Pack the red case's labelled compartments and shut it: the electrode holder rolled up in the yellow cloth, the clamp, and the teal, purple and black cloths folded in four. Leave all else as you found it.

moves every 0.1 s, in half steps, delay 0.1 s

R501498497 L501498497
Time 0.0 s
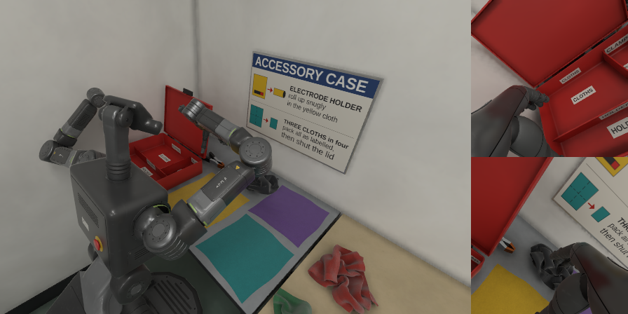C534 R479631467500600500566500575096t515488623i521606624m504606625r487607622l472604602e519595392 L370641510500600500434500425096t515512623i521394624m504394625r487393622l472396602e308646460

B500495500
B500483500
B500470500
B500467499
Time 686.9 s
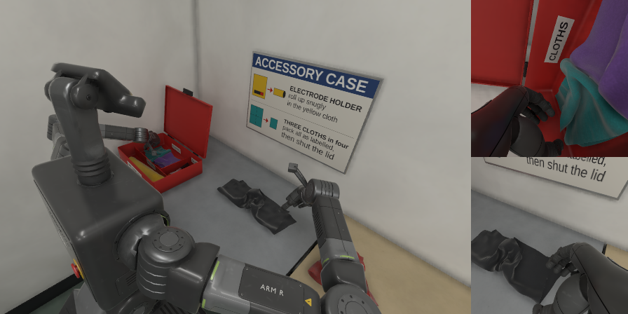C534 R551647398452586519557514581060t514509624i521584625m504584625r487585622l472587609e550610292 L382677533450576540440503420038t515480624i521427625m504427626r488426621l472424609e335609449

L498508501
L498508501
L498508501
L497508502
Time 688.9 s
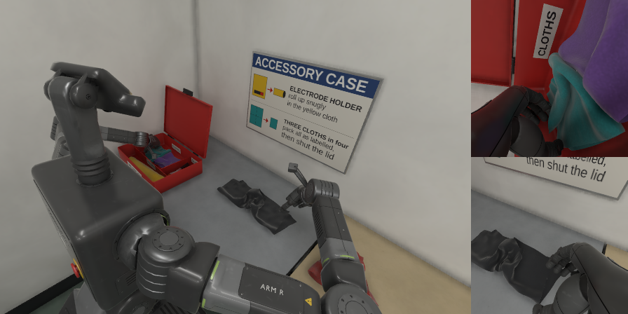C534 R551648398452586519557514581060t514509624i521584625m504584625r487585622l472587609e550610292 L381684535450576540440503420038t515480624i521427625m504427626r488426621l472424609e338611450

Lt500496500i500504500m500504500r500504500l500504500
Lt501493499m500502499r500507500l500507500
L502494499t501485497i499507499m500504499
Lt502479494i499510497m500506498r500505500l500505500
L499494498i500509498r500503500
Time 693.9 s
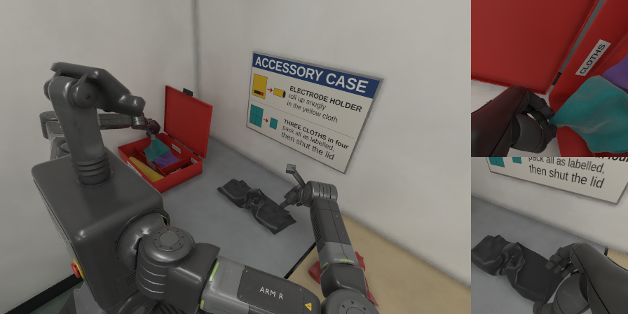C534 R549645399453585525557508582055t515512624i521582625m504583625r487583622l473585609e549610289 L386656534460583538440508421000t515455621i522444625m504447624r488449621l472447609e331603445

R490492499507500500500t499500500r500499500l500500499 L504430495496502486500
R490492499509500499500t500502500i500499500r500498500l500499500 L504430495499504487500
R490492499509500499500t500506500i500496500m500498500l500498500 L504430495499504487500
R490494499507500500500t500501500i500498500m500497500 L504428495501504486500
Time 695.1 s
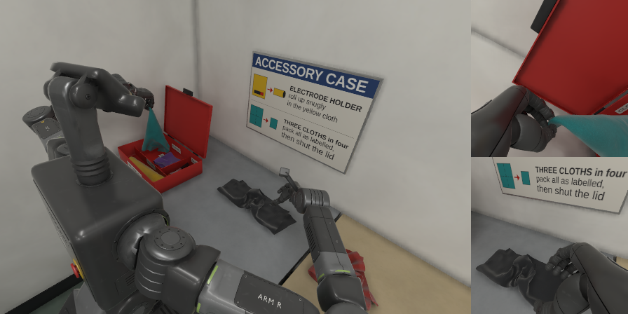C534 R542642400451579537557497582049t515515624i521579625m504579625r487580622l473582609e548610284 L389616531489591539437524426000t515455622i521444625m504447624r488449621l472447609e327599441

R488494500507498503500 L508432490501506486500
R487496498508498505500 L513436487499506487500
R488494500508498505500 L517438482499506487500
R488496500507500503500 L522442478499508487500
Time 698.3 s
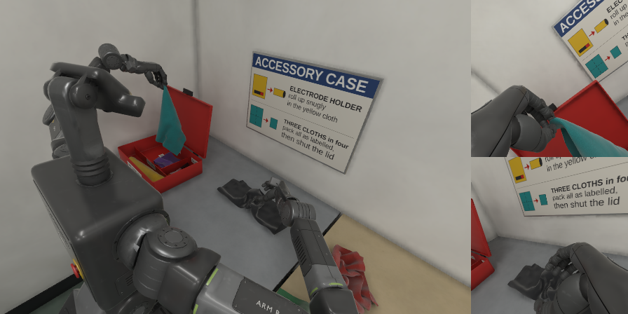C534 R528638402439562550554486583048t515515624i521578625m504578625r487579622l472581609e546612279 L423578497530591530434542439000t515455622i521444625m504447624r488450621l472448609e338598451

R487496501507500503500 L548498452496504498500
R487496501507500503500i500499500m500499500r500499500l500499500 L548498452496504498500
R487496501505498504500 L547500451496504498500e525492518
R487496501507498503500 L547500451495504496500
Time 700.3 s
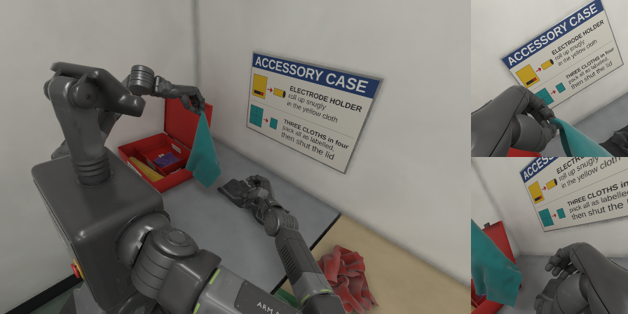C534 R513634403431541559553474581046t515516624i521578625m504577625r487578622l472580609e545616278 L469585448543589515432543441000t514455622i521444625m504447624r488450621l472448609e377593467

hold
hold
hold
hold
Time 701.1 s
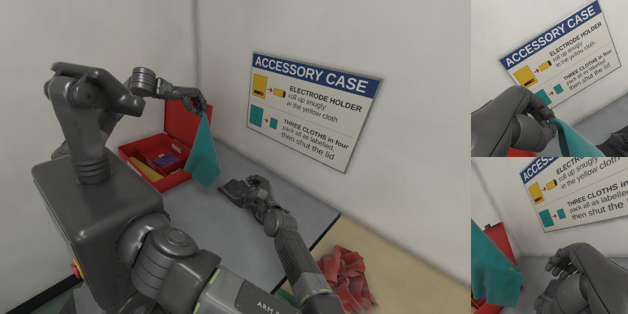C534 R513634403430541559553474581046t515516624i521578625m504577625r487578622l472580609e545616279 L470585447543589515431543441000t514455622i521444625m504447624r488450621l472448609e378593467

hold
hold
hold
hold
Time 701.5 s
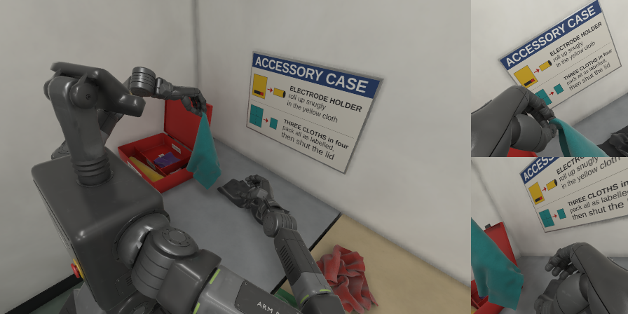C534 R513633403430541559553474581046t515516624i521578625m504577625r487578622l472580609e545616279 L470585447543589515431543441000t514455622i521444625m504447624r488450621l472448609e377593467

hold
hold
hold
hold
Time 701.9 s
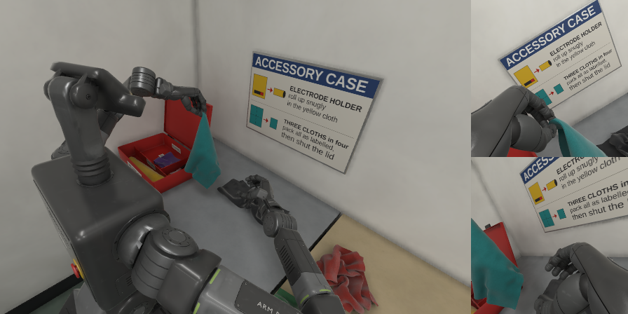C534 R513633403430541559553474581046t515516624i521578625m504577625r487578622l472580609e545616278 L470585447543589515432543441000t514455622i521444625m504447624r488450621l472448609e377593467

hold
hold
hold
hold
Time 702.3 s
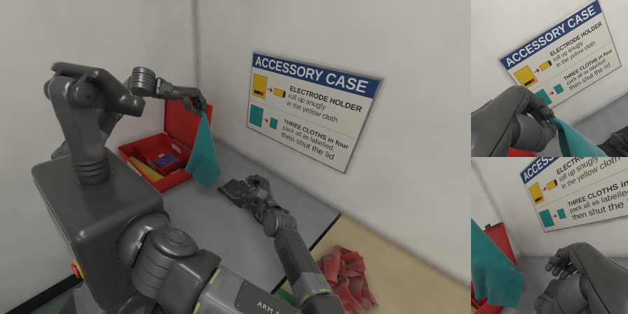C534 R513633403430541559553474581046t515516624i521578625m504577625r487578622l472580609e545616278 L470585447543589515432543441000t514455622i521444625m504447624r488450621l472448609e377593467

hold
hold
hold
hold
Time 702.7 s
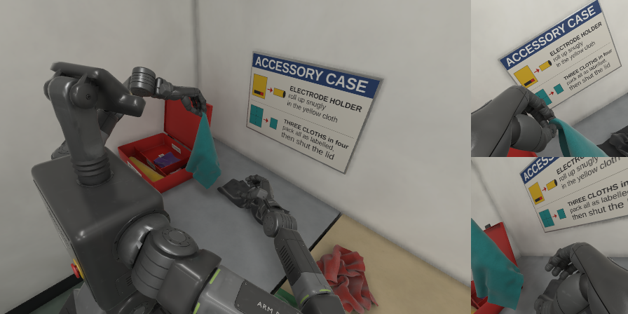C534 R513633403430541559553474581046t515516624i521578625m504577625r487578622l472580609e545616278 L470585447543589515432543441000t514455622i521444625m504447624r488450621l472448609e377593467

hold
hold
hold
hold
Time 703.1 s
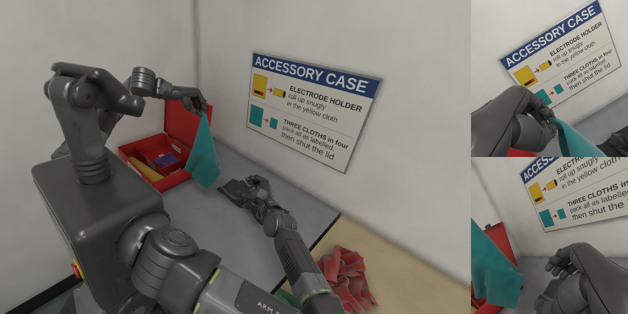C534 R513633403430541559553474581046t515516624i521578625m504577625r487578622l472580609e545616278 L470585447543589515431543441000t514455622i521444625m504447624r488450621l472448609e377593467

hold
hold
hold
hold
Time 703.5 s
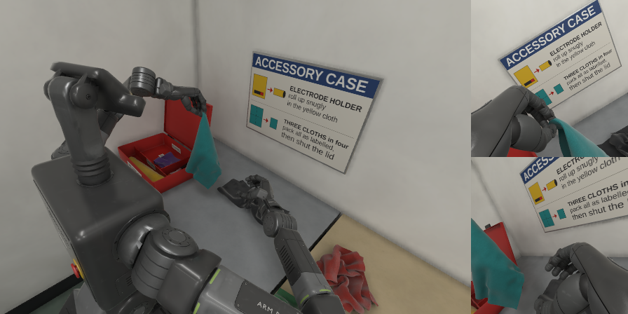C534 R513633403430541559553474581046t515516624i521578625m504577625r487578622l472580609e545616279 L470585447543589515431543441000t514455622i521444625m504447624r488450621l472448609e377593467

hold
L500500500496496500500
L500500500493490500500
L501502502488484500500
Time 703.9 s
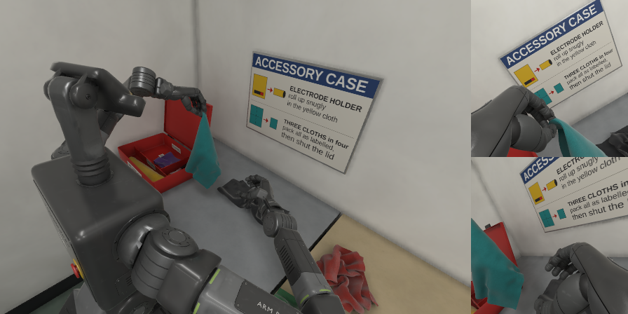C534 R513633403430541559553474581046t515516624i521578625m504577625r487578622l472580609e545616279 L470586447543589514433542439000t514455622i521444625m504447624r488450621l472448609e378593467

L502502503486482499500
L503504505483478499500
L501504506483476499500
L501504506481476500500
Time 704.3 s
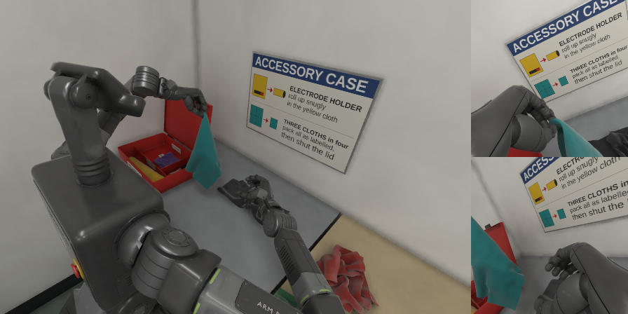C534 R513633403430541559553474581046t515516624i521578625m504577625r487578622l472580609e545616279 L471586448542590510442535426000t515455622i521444625m504447624r488450621l472448609e382592467

L502502503481476500500
L502502503481476500500e513478499
L502504503483476499500e501470495
L501504506483476499500e500466493
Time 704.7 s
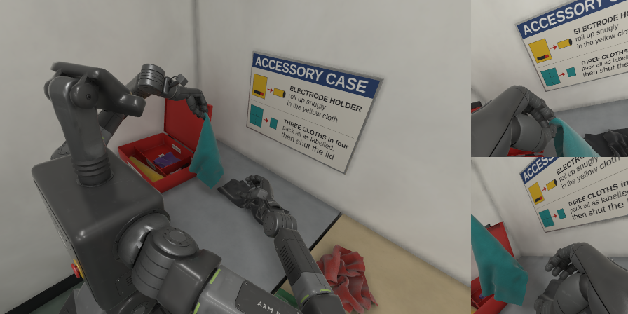C534 R513633403430541559553474581046t515516624i521578625m504577625r487578622l472580609e545616279 L472588448541591504458523412000t515455622i521444625m504447624r488450621l472448609e386587466

L501504506481476500500e499468494
L500502504481476500500e502466492
L500504504483476499500e500470493
L502504503483476499500e502470492
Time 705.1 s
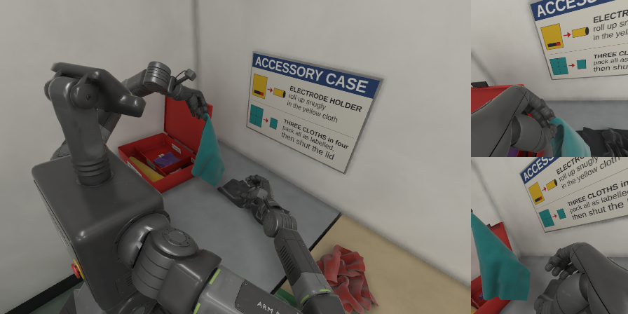C534 R513633403430541559553474581046t515516624i521578625m504577625r487578622l472580609e545616278 L472589449541591499475511404000t515455622i521444625m504447623r488450621l472448609e386581465

L502504503481476500500e502470492
L501502506481476500500e499470491
L501502506483476499500e499472491
L500504504483476499500e499474491
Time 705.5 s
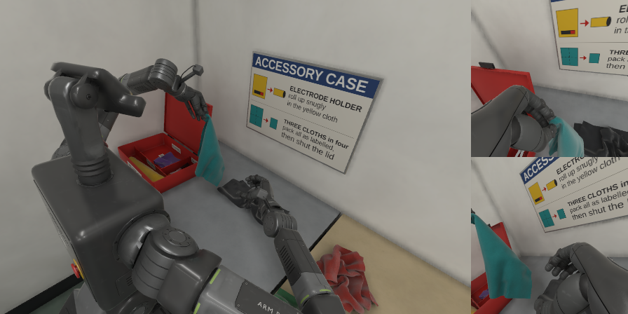C534 R513633403430541559553474581046t515516624i521578625m504577625r487578622l472580609e545616278 L473590450542590495490499401000t515455622i521444625m504447623r488450621l472448609e386576464

L502504503481476500500e501472490
L500502504481476500500e501474490
L500504504483476499500e499476491
L500504504482476497500
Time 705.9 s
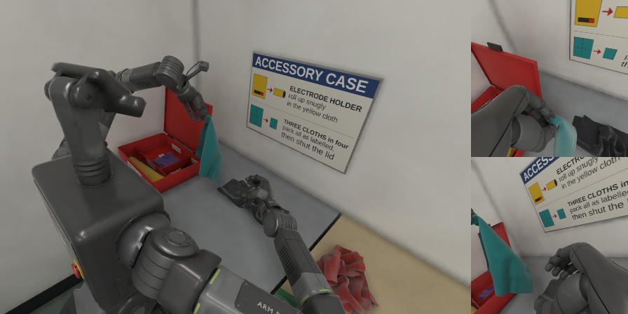C534 R513633403430541559553474581046t515516624i521578625m504577625r487578622l472580609e545616278 L473591451544589490507486401000t515455622i521444625m504447623r488450621l472448609e386571462

L503502505480478498500e503484493
L501506506481478500500e503478489
L500504504483476499500
L499504503483478499500
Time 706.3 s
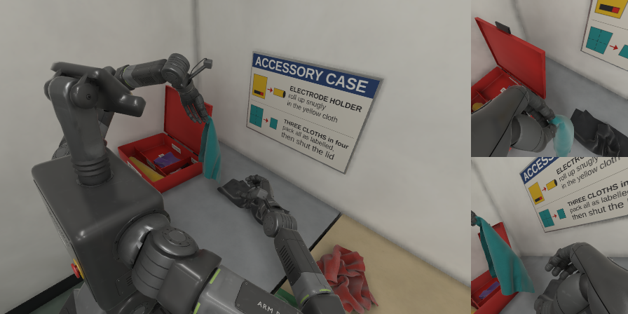C534 R513634403430541559553474581046t515516624i521578625m504577625r487578622l472580609e545616279 L474592452547587486523473407000t515455621i521444625m504447623r488450621l472448609e387567460

L500502504484480500500
L500502504488484500500e505494497
L501502502490488499500
hold
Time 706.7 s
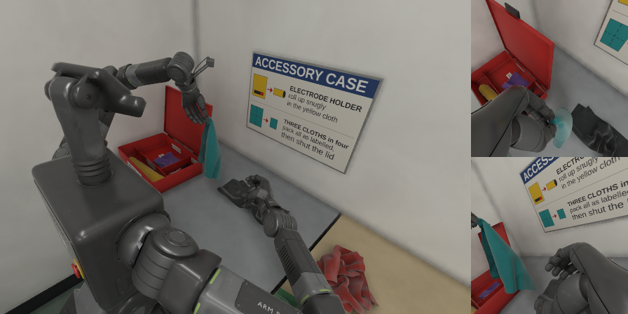C534 R513634403430541559553474581046t515516624i521578625m504577625r487578622l472580609e545616279 L475593453549585484535463414000t515454621i521444625m504447623r488450621l472448609e388566459

L497498499
L497498499500498500500
hold
L498498501500500500500
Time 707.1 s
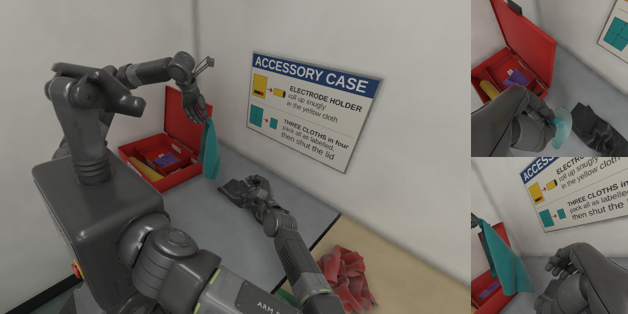C534 R513633403430541559553474581046t515516624i521578625m504577625r487578622l472580609e545616278 L475593453550585484537462416000t515454621i521444625m504447623r488450621l472448609e388566459

hold
hold
L497498499
hold
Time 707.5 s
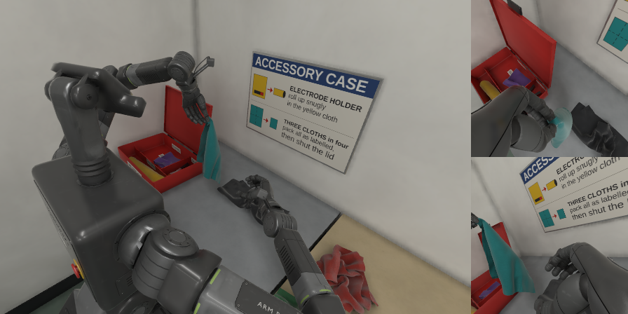C534 R513633403430541559553474581046t515516624i521578625m504577625r487578622l472580609e545616278 L475593453550585483537462415000t515454621i521444625m504447623r488450621l472448609e388566459

hold
hold
hold
hold
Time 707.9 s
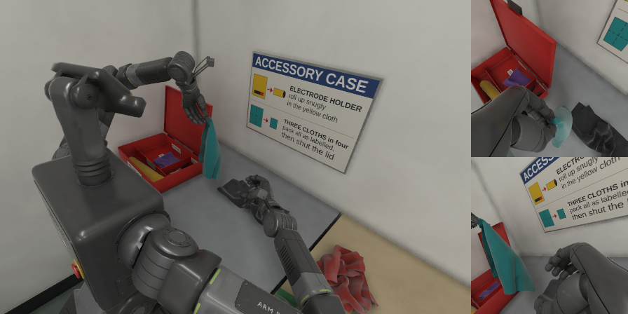C534 R513633403430541559553474581046t515516624i521578625m504577625r487578622l472580609e545616278 L475593453550585483537462415000t515454621i521444625m504447623r488450621l472448609e388566459

hold
hold
hold
hold
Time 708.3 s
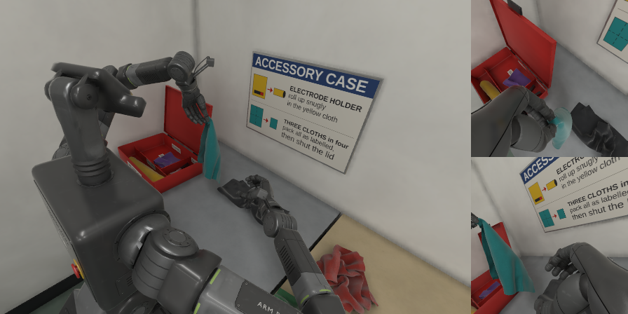C534 R513633403430541559553474581046t515516624i521578625m504577625r487578622l472580609e545616278 L475593453550585483537462415000t515454621i521444625m504447623r488450621l472448609e388565459

hold
hold
hold
hold
